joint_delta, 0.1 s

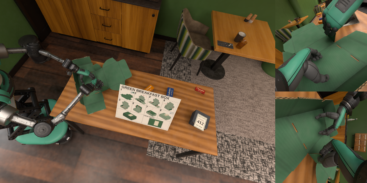R joints 61 45 -37 84 76 -65 -83, 668 -249 69, 60 -14 -79, 4 99 -15, 0, tips 15 41 123, 19 54 125, 4 52 125, -12 49 122, -28 50 109. L joints 76 14 -72 80 45 -55 53, 605 -115 19, -5 -32 -95, -95 31 -6, 66, tips 17 -6 124, 21 -87 126, 4 -87 125, -11 -89 121, -28 -92 108. Torso joints 169. Base. Camera 566 -849 1065, 31 38 -87, 86 -51 9

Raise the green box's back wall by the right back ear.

R459528508554497523519500t504528485i501482492m501492496r501497499l500500500 L493498496491494508501501t499499500i500498500m500499500r498498500l500499500 T499 B500500500
